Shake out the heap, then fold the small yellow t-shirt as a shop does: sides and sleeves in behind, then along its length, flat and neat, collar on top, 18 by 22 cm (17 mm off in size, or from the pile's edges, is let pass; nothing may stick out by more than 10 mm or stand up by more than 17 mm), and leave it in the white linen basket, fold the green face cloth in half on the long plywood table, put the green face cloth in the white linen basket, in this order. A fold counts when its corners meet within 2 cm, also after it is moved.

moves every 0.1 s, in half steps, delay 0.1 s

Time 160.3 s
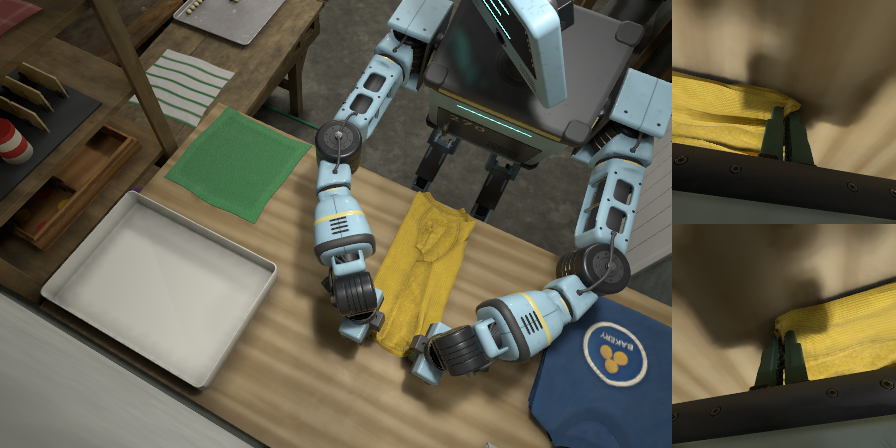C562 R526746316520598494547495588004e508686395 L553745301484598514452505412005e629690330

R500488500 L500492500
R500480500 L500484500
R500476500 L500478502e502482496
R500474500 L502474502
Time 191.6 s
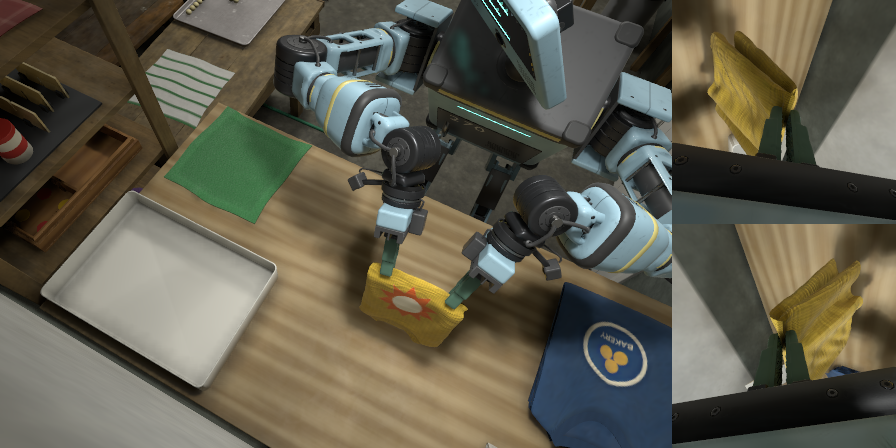C562 R527677323490577438538561570006e488652418 L555676310453578457462439430007e653658326

R491492482488500507500 L491492482488500507500
L496494490492500504500
R498496498
R500498500498500500500
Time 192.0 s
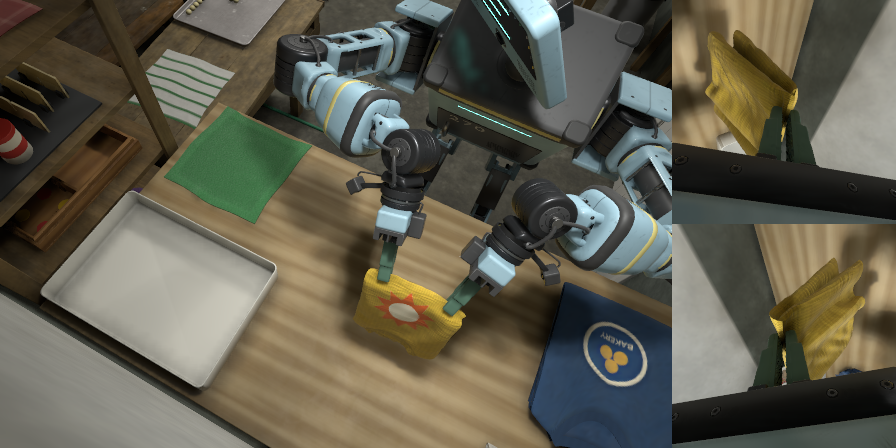C562 R525675320487573433535567566006e489651418 L553675307451573453464433434007e653658326

hold
hold
hold
hold
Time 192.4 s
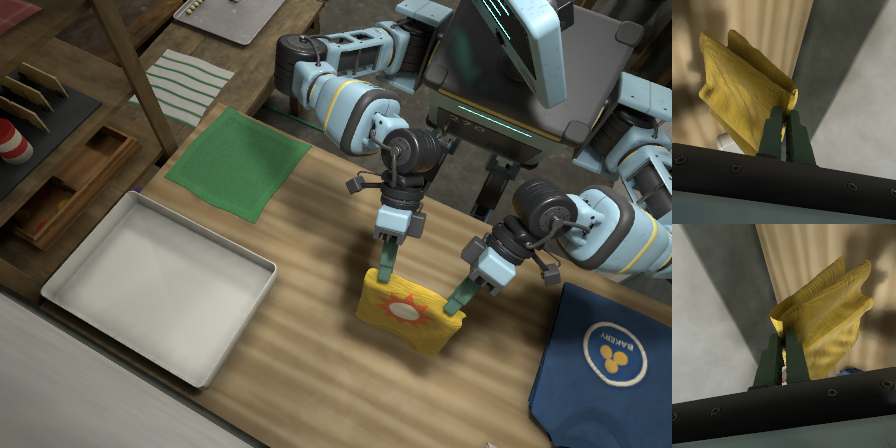C562 R525675320487572432535567565006e488651418 L553674307451573453464433434007e653658326

hold
hold
hold
hold
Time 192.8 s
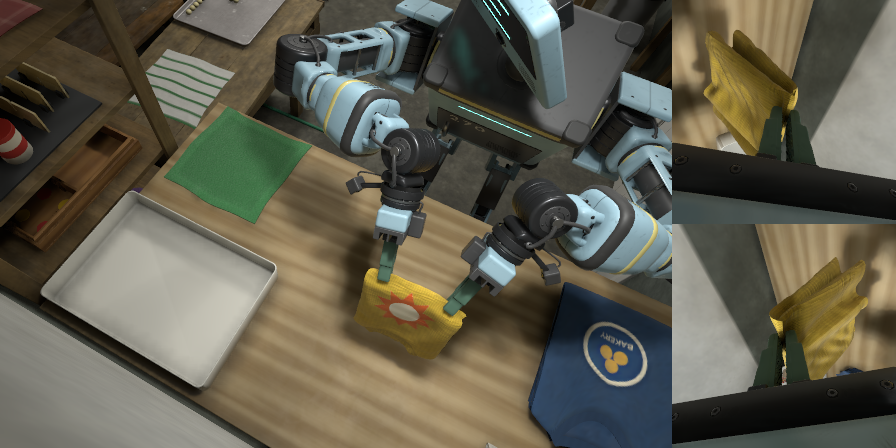C562 R525675320487572432535567565006e488652418 L554674307451573453464433434007e653658326

hold
hold
hold
hold
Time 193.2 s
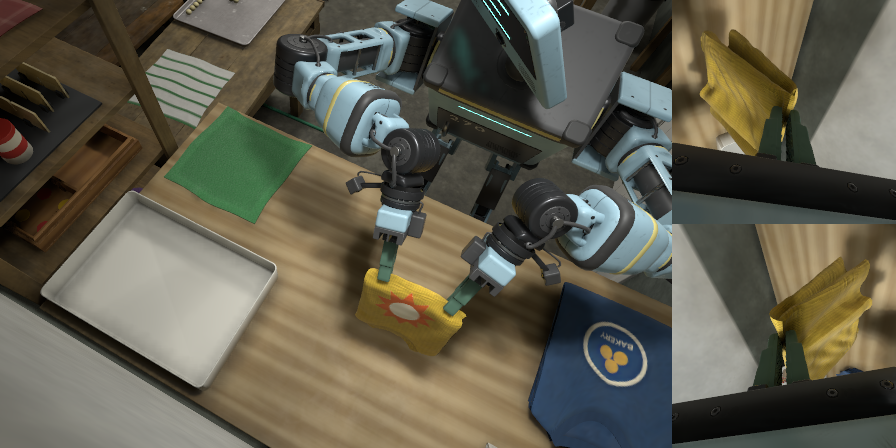C562 R525675320487572432535567565006e488652418 L554674307451573453464433434007e653658326

hold
hold
hold
hold
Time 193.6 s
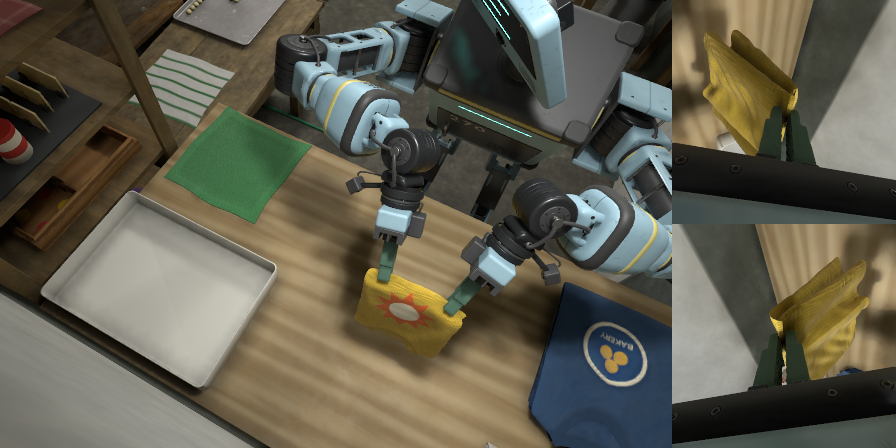C562 R525675320487572432535567565006e488652418 L554674307451573453464433434007e653658326

hold
hold
hold
hold
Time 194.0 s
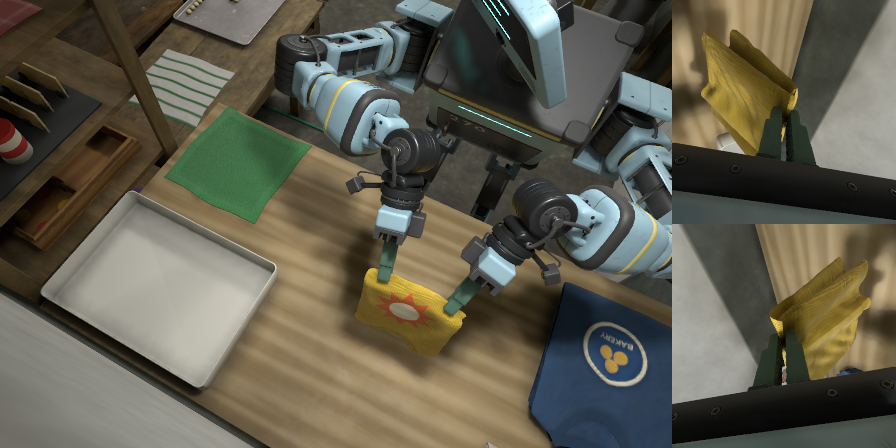C562 R525675320487572432535567565006e488652418 L554674307451573453464433434007e653658326

hold
hold
hold
B500496500
B501490500
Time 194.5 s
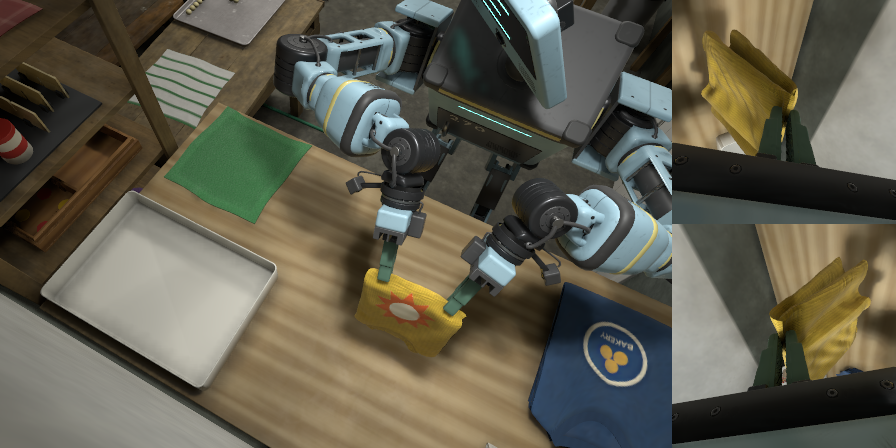C562 R525675320487572432535567565006e488652418 L554674307451573453464433434007e653658326

B501484500
L494500502 B502479500
B502475500
B503472500
